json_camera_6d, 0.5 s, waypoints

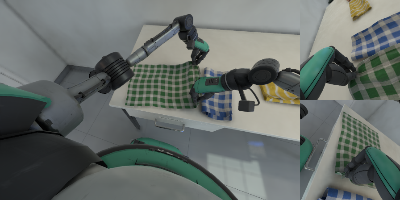R 208 0 449, 9 48 87, -91 -32 28, 0, tips 13 41 125, 21 49 125, 4 50 127, -13 48 122, -28 49 109. L 255 -209 553, 12 46 88, -99 7 10, 0, tips 16 -37 125, 22 -51 126, 4 -49 125, -13 -47 122, -28 -49 109. Base. Head 17 54. Camera 1256, -4 -46 -89
{"right": {"position": [0.208, 0.000, 0.449], "rotation": [-0.413, 0.814, -0.408, -0.906, -0.321, 0.276], "gripper": 0.000, "thumb": [0.013, 0.041, 0.125], "index": [0.021, 0.049, 0.125], "middle": [0.004, 0.050, 0.127], "ring": [-0.013, 0.048, 0.122], "little": [-0.028, 0.049, 0.109]}, "left": {"position": [0.255, -0.209, 0.553], "rotation": [0.014, 0.886, -0.463, -0.993, 0.066, 0.096], "gripper": 0.000, "thumb": [0.016, -0.037, 0.125], "index": [0.022, -0.051, 0.126], "middle": [0.004, -0.049, 0.125], "ring": [-0.013, -0.047, 0.122], "little": [-0.028, -0.049, 0.109]}, "base": [0.000, 0.000, 0.000], "head": [0.300, 0.950]}

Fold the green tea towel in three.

{"right": {"position": [0.207, -0.002, 0.446], "rotation": [-0.413, 0.815, -0.406, -0.905, -0.318, 0.283], "gripper": 0.000, "thumb": [0.020, 0.076, 0.106], "index": [0.019, 0.029, 0.115], "middle": [0.005, 0.037, 0.119], "ring": [-0.013, 0.047, 0.122], "little": [-0.028, 0.049, 0.109]}, "left": {"position": [0.253, -0.212, 0.550], "rotation": [0.014, 0.886, -0.464, -0.992, 0.072, 0.107], "gripper": 0.000, "thumb": [0.020, -0.074, 0.106], "index": [0.019, -0.031, 0.116], "middle": [0.005, -0.040, 0.120], "ring": [-0.013, -0.047, 0.122], "little": [-0.027, -0.050, 0.109]}, "base": [0.000, 0.000, 0.000], "head": [0.301, 0.950]}
